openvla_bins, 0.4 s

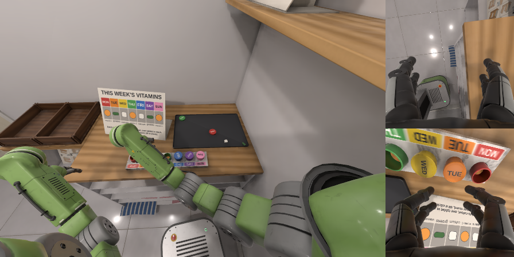R -263 101 698, -8 30 95, -97 19 -15, 59, tips 18 -37 147, 18 37 147, -18 37 146, -18 -37 146. L -559 251 556, -28 60 75, 10 -75 65, 126, tips 18 74 147, 18 -74 147, -18 -74 147, -18 74 147. Base. Camera 694, 0 -65 -76

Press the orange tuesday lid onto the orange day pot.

126 126 131 125 71 60 118 128 128 128 128 128 128 128 128 128 128 128 128 128 128 128 128 128 128 255 128 128 128 128 128 128 128 128 128 128 128 128 128 128 128
